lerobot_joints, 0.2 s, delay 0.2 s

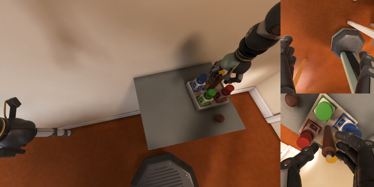R joints 123 50 -126 104 -75 17 99, 521 -321 176, 1 1 -100, 75 66 1, 35, tips 0 -26 145, 23 24 146, 0 26 147, -23 24 146. L joints -10 132 15 123 -65 34 -130, 411 380 277, 0 0 -100, 0 -100 0, 126, tips 0 76 145, 23 -74 147, 0 -74 147, -23 -74 147. Torso joints 691. Base. Camera 295 65 707, 41 -4 -91, -22 -97 -6
{"right_j1.pos": 122.9, "right_j2.pos": 49.7, "right_j3.pos": -126.1, "right_j4.pos": 104.4, "right_j5.pos": -74.6, "right_j6.pos": 17.3, "right_j7.pos": 99.0, "right_grip.pos": 28, "right_thumb_x.pos": 0.0, "right_thumb_y.pos": -26.4, "right_thumb_z.pos": 144.7, "right_index_x.pos": 23.0, "right_index_y.pos": 23.9, "right_index_z.pos": 146.2, "right_middle_x.pos": 0.0, "right_middle_y.pos": 26.2, "right_middle_z.pos": 146.9, "right_ring_x.pos": -23.0, "right_ring_y.pos": 23.9, "right_ring_z.pos": 146.2, "left_j1.pos": -9.9, "left_j2.pos": 131.8, "left_j3.pos": 14.6, "left_j4.pos": 123.3, "left_j5.pos": -65.4, "left_j6.pos": 34.0, "left_j7.pos": -129.8, "left_grip.pos": 100, "left_thumb_x.pos": 0.0, "left_thumb_y.pos": 75.7, "left_thumb_z.pos": 144.9, "left_index_x.pos": 23.0, "left_index_y.pos": -74.1, "left_index_z.pos": 146.5, "left_middle_x.pos": 0.0, "left_middle_y.pos": -74.1, "left_middle_z.pos": 146.5, "left_ring_x.pos": -23.0, "left_ring_y.pos": -74.1, "left_ring_z.pos": 146.5, "t1.pos": 691.4, "forward.pos": 0.0, "left.pos": 0.0, "turn_left.pos": 0.0}

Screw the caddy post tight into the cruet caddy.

{"right_j1.pos": 125.7, "right_j2.pos": 48.2, "right_j3.pos": -130.9, "right_j4.pos": 104.3, "right_j5.pos": -71.1, "right_j6.pos": 19.0, "right_j7.pos": 46.7, "right_grip.pos": 27, "right_thumb_x.pos": 0.0, "right_thumb_y.pos": -27.2, "right_thumb_z.pos": 144.6, "right_index_x.pos": 23.0, "right_index_y.pos": 24.7, "right_index_z.pos": 146.6, "right_middle_x.pos": 0.0, "right_middle_y.pos": 25.4, "right_middle_z.pos": 147.0, "right_ring_x.pos": -23.0, "right_ring_y.pos": 24.7, "right_ring_z.pos": 146.6, "left_j1.pos": -10.0, "left_j2.pos": 131.7, "left_j3.pos": 14.6, "left_j4.pos": 123.3, "left_j5.pos": -65.3, "left_j6.pos": 33.9, "left_j7.pos": -129.8, "left_grip.pos": 100, "left_thumb_x.pos": 0.0, "left_thumb_y.pos": 75.7, "left_thumb_z.pos": 144.9, "left_index_x.pos": 23.0, "left_index_y.pos": -74.1, "left_index_z.pos": 146.5, "left_middle_x.pos": 0.0, "left_middle_y.pos": -74.1, "left_middle_z.pos": 146.5, "left_ring_x.pos": -23.0, "left_ring_y.pos": -74.1, "left_ring_z.pos": 146.5, "t1.pos": 692.3, "forward.pos": 0.0, "left.pos": -0.1, "turn_left.pos": 0.0}
